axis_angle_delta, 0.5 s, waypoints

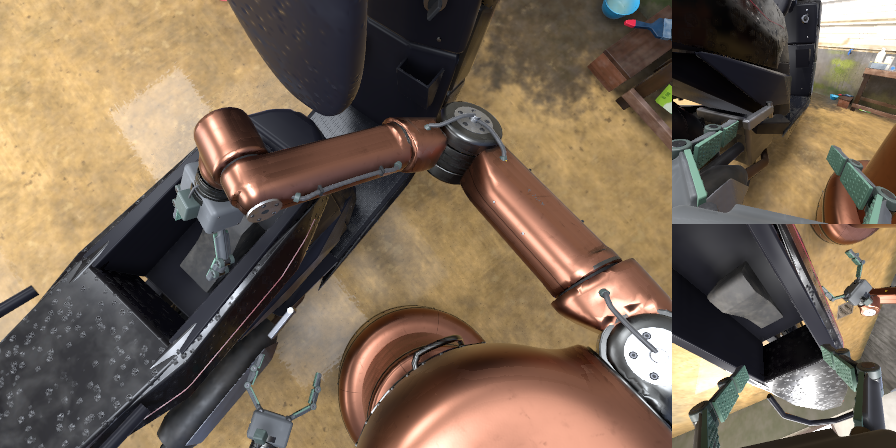R 637 159 773, -7 58 -81, -99 7 13, 119. L 341 219 433, 56 -78 -27, -82 -55 -14, 138. Camera 435 -2 1488, 11 -8 -99, -60 -80 -1

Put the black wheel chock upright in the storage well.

right position: -5.4 -1.4 3.0; rotation: -0.13 0.09 -0.99 3.1
left position: 0.0 0.0 0.0; rotation: 0.03 0.93 0.36 0.2
